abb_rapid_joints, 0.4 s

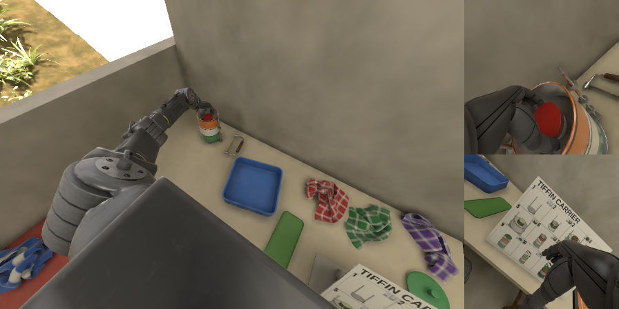R joints 27 118 -133 133 -88 -46 150, 60 -400 988, 0 0 -100, 100 0 0, 81, tips 13 -10 103, 18 89 104, 3 90 105, -11 90 102, -24 88 86. L joints 37 49 -24 47 70 -48 -28, 578 536 957, 0 0 -100, -100 2 0, 56, tips 13 -3 104, 20 -72 105, 6 -71 105, -9 -36 47, -18 -35 43. Torso joints 883. Base. Head 35 55. Camera 111 42 1543, 47 33 -82, 57 -82 0
T_ROB_R: MoveAbsJ [27.3,117.7,-133.0,133.3,-87.9,-46.0,149.9], vmax, fine, tool0;
T_ROB_R: g_MoveTo 80.6;
T_ROB_R: Set_thumb [12.5,-10.4,103.3];
T_ROB_R: Set_index [17.7,89.0,104.3];
T_ROB_R: Set_middle [3.3,89.6,105.3];
T_ROB_R: Set_ring [-10.5,89.9,102.2];
T_ROB_R: Set_little [-23.7,87.9,85.8];
T_ROB_L: MoveAbsJ [36.8,49.1,-23.8,46.7,69.9,-47.9,-27.6], vmax, fine, tool0;
T_ROB_L: g_MoveTo 55.6;
T_ROB_L: Set_thumb [13.1,-3.0,104.3];
T_ROB_L: Set_index [20.0,-71.5,105.1];
T_ROB_L: Set_middle [5.6,-70.9,104.9];
T_ROB_L: Set_ring [-8.5,-36.2,47.3];
T_ROB_L: Set_little [-18.3,-35.4,42.6];
Set_torso [883.3];
Set_base [0.0,0.0,0.0];
Set_head [35.0,55.0];

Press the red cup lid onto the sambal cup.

T_ROB_L: MoveAbsJ [36.9,49.0,-23.8,46.6,69.8,-48.0,-27.6], vmax, fine, tool0;
T_ROB_L: g_MoveTo 69.7;
T_ROB_L: Set_thumb [13.0,2.6,104.1];
T_ROB_L: Set_index [20.1,-79.7,105.2];
T_ROB_L: Set_middle [5.7,-80.0,105.0];
T_ROB_L: Set_ring [-8.5,-35.2,50.8];
T_ROB_L: Set_little [-17.8,-33.9,45.1];
Set_base [0.1,0.0,0.0];
